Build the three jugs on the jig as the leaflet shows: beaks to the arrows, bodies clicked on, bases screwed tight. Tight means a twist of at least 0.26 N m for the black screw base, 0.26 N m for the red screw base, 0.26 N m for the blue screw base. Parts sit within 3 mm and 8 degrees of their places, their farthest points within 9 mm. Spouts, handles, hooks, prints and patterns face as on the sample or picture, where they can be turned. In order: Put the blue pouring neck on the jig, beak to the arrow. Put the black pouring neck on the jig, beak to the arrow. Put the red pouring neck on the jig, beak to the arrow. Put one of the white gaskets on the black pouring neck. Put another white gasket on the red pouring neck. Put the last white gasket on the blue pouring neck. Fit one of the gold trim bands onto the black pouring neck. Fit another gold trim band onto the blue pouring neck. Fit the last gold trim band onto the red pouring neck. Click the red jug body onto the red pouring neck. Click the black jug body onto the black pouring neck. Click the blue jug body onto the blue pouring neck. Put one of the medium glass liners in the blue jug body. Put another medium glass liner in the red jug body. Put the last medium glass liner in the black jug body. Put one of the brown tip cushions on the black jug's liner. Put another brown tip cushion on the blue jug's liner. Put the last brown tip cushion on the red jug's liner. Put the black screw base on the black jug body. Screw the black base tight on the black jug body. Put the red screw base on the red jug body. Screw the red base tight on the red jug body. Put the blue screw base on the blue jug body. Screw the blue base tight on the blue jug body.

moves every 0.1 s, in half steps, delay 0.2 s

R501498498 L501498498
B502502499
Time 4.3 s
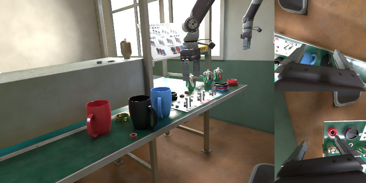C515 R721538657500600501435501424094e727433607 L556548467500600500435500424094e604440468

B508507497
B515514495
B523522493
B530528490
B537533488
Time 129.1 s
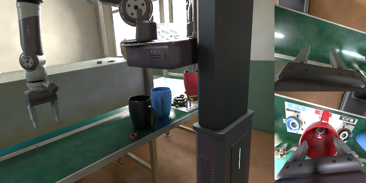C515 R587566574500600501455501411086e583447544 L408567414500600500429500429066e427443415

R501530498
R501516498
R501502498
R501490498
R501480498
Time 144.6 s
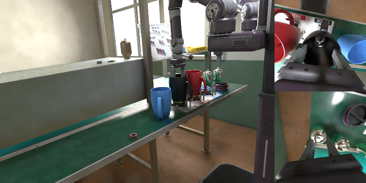C515 R673568674500600500451500413040e671465623 L558567550500600500423500436086e560440545

L501478498
L504480495
hold
hold
hold
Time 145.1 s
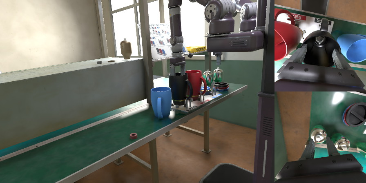C515 R672568675500600500451500413040e671464623 L558564550500600500423500436087e561437544

L498498499
hold
hold
hold
L501504496
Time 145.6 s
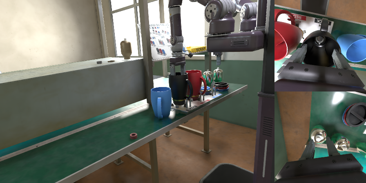C515 R672568675500600500451500413040e671464623 L558564550500600500423500436087e561437544

L500510493
L499514494
L500512497
hold
hold
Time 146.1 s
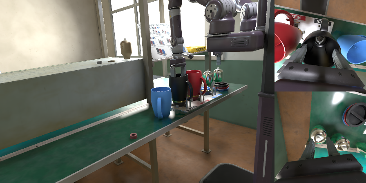C515 R672568675500600500451500413040e671464623 L558567549500600500423500436087e560440545

L500500497
hold
hold
L500500497500502500490
L500500497500502500490
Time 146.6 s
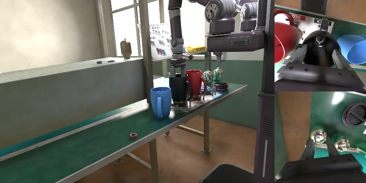C515 R672568675500600500451500413040e671464623 L558567549500600500423500436087e560440545

L500500497500500500491
hold
hold
hold
L501492496
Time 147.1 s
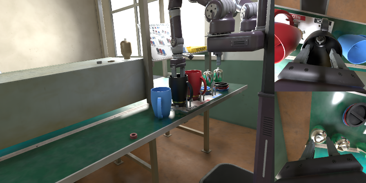C515 R672568675500600500451499413040e671464623 L558567550500600500423500436068e560440545

L501476496
L500462497
L501454498
L498454496
L486462485498506499500
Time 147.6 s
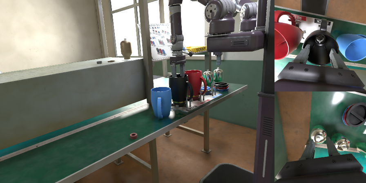C515 R672568675500600500451500413040e671464623 L558560549500600500423500436068e562433542

L469472472498514499500
L449486454500524500500
L433498443500530500500
L425506437500534500500
L423508435500536500500
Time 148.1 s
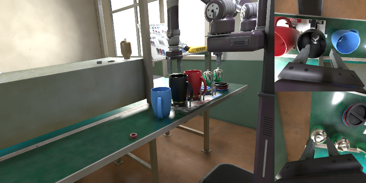C515 R672568675500600500451499413040e671464623 L548554541500600500414500449068e555428532

L423516435500534500500
L426524442500532500500
L436532455500526500500
L452538467500520500500
L470534483500512500500
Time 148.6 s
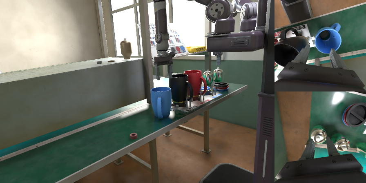C515 R672568675500600500451500413040e671464623 L531559526500600500403500475068e540432522

L486528492
L495514496
L500504497
hold
hold
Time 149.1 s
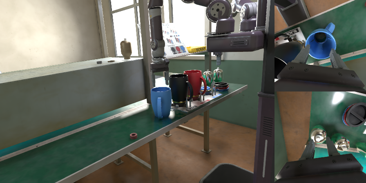C515 R672568675500600500451500413040e671464623 L526567522500600500402500482068e533440518

hold
L498520496
L496540495
L499544494
L501538496
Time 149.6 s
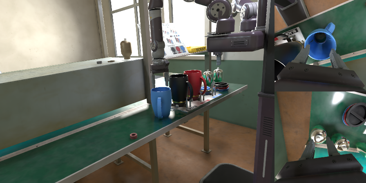C515 R672568675500600500451500413040e671464623 L525570522500600500402500482068e533442518

L501528498
L501520498
L501510498
L500502497
hold
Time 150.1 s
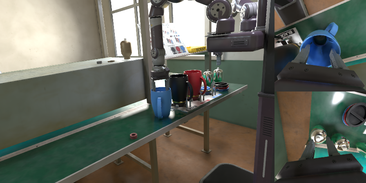C515 R672568675500600500451500413040e671464623 L525578522500600500402500482068e533452517

hold
L501498498500500500520
hold
hold
hold
hold
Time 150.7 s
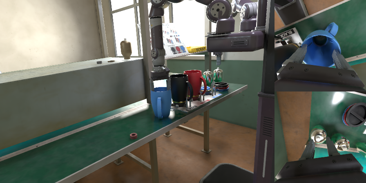C515 R672568675500600500451500413040e671464623 L525578522500600500402500482086e534452517

L500488497
L501472498
L504444501
L508424503502498501500
L509424504
L509432504500498500500
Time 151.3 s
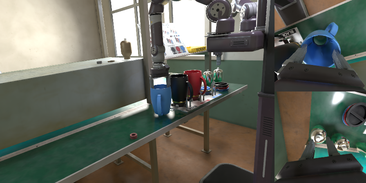C515 R672568675500600500451500413040e671464623 L526570522500600500402500482086e535441518

L509438504498498499500
L511430506500496497500
L514412508501496498500
L516398509500496500500
L516394509500496500500
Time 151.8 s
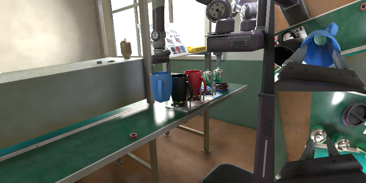C515 R672568675500600500451500413040e671464623 L528553524500600499402499479086e541427517

L521398516500494500500
L531408526500490500500
L547430540500484500500
L565460556500480500500
L577482565500476500500
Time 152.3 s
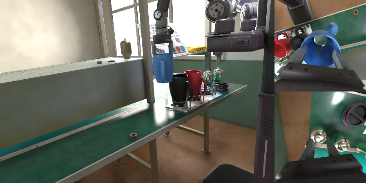C515 R672568674500600500451500413040e671464623 L535525530499600500404499472086e565406509

L580494567501476498500
L581498568501476498500
L581500568501474498500
L583500567503474500500
L581498568503476500500
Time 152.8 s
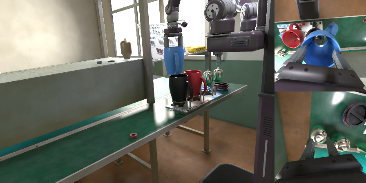C515 R672568675500600500451500413040e671464623 L553521546499600499411499454086e575405515

L581498568501476498500
L581500568501474498500
L583500569503474500500
L583498569503476500500
L581498568501476498500
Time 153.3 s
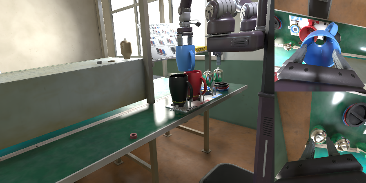C515 R672568675500600500451500413040e671464623 L575521565499600499424499435086e586407525

L580500570501474498500
L580500570503474500500
L582498571503474500500
L580502567503476500500
L577510565501476498500
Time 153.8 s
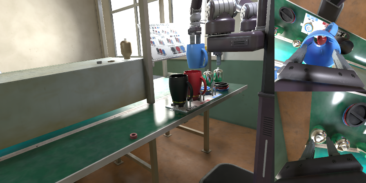C515 R672568675500600500451500413040e671464623 L597521584499600499442499419086e597414536

L563532552501480498500
L540562533503488500500
L521586516503494500500
L508598503
L501596498
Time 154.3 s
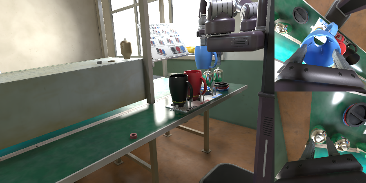C515 R672568675500600500451500413040e671464623 L616531599499600499458499409086e607429549

L500586497
L498568496
L500548497
L500528497
L500510497
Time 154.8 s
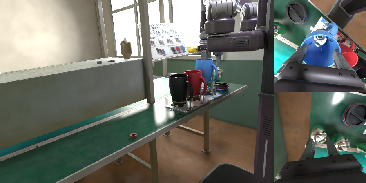C515 R672568675500600500451500413040e671464623 L616552600500600500459499409086e608440556

hold
hold
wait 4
L505504496500502500500
L511514496500504500500
L508520496500504500500
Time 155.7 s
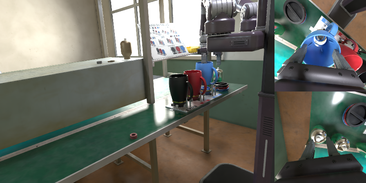C515 R672568675500600500451500413040e671464623 L616556600499600500459500409086e609444558

L502522497
L500522497
L500522497
L500518497
L501516496
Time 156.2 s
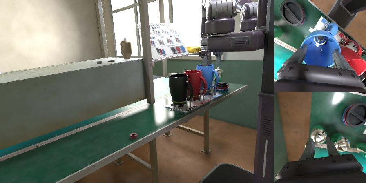C515 R672568675500600500451500413040e671464623 L618562599499600500457499410086e610448559

L501508496
L500500497
hold
hold
L500510497
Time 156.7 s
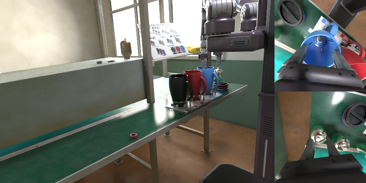C515 R672568675500600500451500413040e671464623 L618565599500600500457500410086e610451560

L500518497
L500524497500500500500
L501532496
L499532494
hold
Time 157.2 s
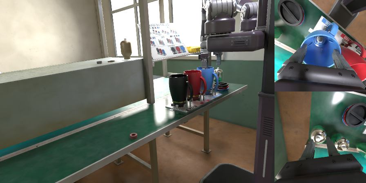C515 R672568674500600500451500413040e671464623 L618566600500600501457500410086e610452560

L499516494
L499500494
L499488494
L499478494
L499478494
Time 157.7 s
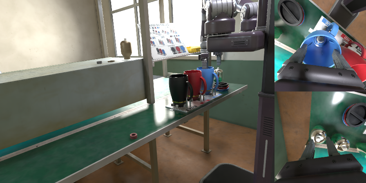C515 R672569675500600499451499413040e671464623 L618566600500600500457500410086e610451560

hold
hold
hold
hold
hold
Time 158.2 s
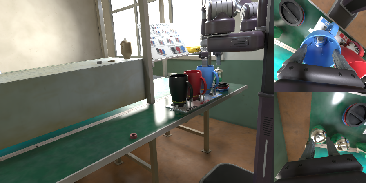C515 R672568674500600500451500413040e671464623 L617564599500600500457500410086e610449560

hold
L501504498
L503510500
L501512498
L501510498
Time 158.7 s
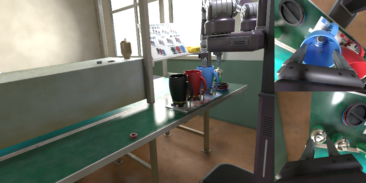C515 R672568675500600500451500413040e671464623 L618565599500600500457500410086e610450560

hold
L501502496
hold
hold
L500502497500500500490
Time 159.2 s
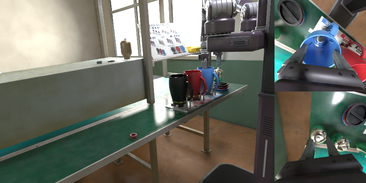C515 R672568675500600500451500413040e671464623 L618566600500600500457500410086e610452560

L500502497500500500490
L501504498501500498492
hold
hold
hold
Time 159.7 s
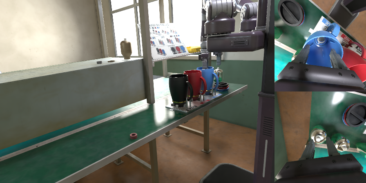C515 R672568675500600500451499413040e671464623 L618567600500600500456500410069e610452560

R500500497 L499498494
R498514506 L499484494
R498530513 L500466497
R499534512 L500450500
R500532503 L498444496
R501526498 L486450479
